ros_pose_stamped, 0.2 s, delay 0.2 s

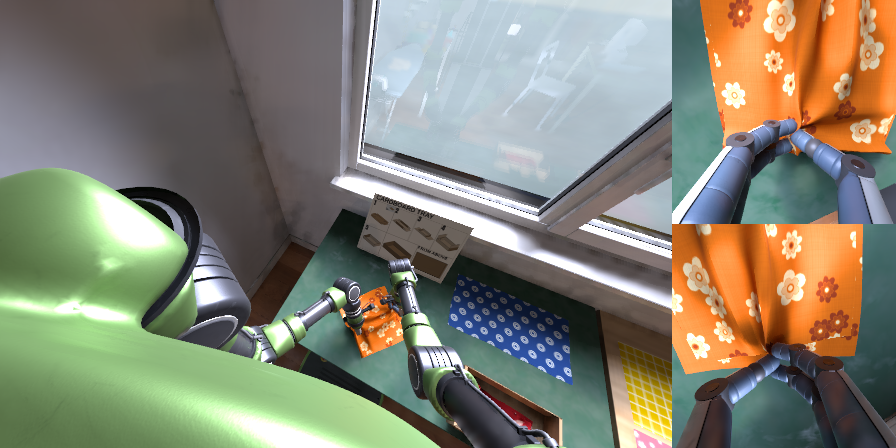R 431 -68 29, -2 5 -100, 67 74 3, 0, tips 0 -13 142, 12 -4 144, -12 -9 142. L 297 54 29, 6 -2 -100, -67 -74 -3, 0, tips 0 16 142, 12 5 144, -12 3 143. Base. Camera 97 33 1009, 50 25 -83, 45 -89 0
right_pose: {position: {x: 0.4313, y: -0.0682, z: 0.0285}, orientation: {x: -0.361, y: -0.932, z: -0.021, w: 0.019}}
right_gripper: {position: 0.0000}
right_thumb: {thumb_x: 0.0000, thumb_y: -0.0133, thumb_z: 0.1417}
right_index: {index_x: 0.0115, index_y: -0.0042, index_z: 0.1439}
right_middle: {middle_x: -0.0115, middle_y: -0.0092, middle_z: 0.1417}
left_pose: {position: {x: 0.2966, y: 0.0542, z: 0.0287}, orientation: {x: -0.932, y: 0.360, z: -0.029, w: 0.002}}
left_gripper: {position: 0.0000}
left_thumb: {thumb_x: 0.0000, thumb_y: 0.0160, thumb_z: 0.1425}
left_index: {index_x: 0.0115, index_y: 0.0051, index_z: 0.1441}
left_middle: {middle_x: -0.0115, middle_y: 0.0033, middle_z: 0.1432}
base: {forward: 0.0000, left: 0.0000, turn_left: 0.000}

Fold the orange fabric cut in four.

right_pose: {position: {x: 0.4307, y: -0.0675, z: 0.0340}, orientation: {x: -0.360, y: -0.932, z: -0.024, w: 0.017}}
right_thumb: {thumb_x: 0.0000, thumb_y: 0.0063, thumb_z: 0.1315}
right_index: {index_x: 0.0115, index_y: -0.0217, index_z: 0.1335}
right_middle: {middle_x: -0.0115, middle_y: -0.0206, middle_z: 0.1344}
left_pose: {position: {x: 0.2964, y: 0.0540, z: 0.0343}, orientation: {x: -0.932, y: 0.361, z: -0.032, w: 0.005}}
left_thumb: {thumb_x: 0.0000, thumb_y: -0.0057, thumb_z: 0.1318}
left_index: {index_x: 0.0115, index_y: 0.0218, index_z: 0.1334}
left_middle: {middle_x: -0.0115, middle_y: 0.0188, middle_z: 0.1338}
base: {forward: 0.0000, left: 0.0001, turn_left: 0.000}
